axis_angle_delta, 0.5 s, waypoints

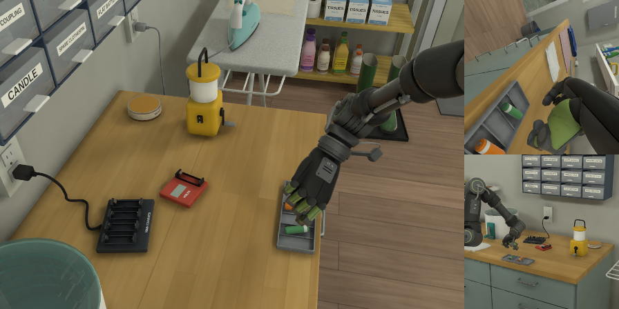R 375 -244 67, 49 -13 -86, 30 95 3, 18, tips 18 27 98, 21 72 97, 6 49 66, -12 47 58, -26 44 54. Camera 543 322 704, -5 -76 -65, -100 6 1

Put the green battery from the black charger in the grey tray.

position: 2.8 -0.7 7.1; rotation: 0.39 0.89 -0.25 4.2; gripper: 3.5; thumb: 0.0 -1.2 0.3; index: -0.2 1.2 0.3; middle: 0.0 0.0 0.3; ring: 0.0 0.0 0.5; little: 0.0 0.0 0.5
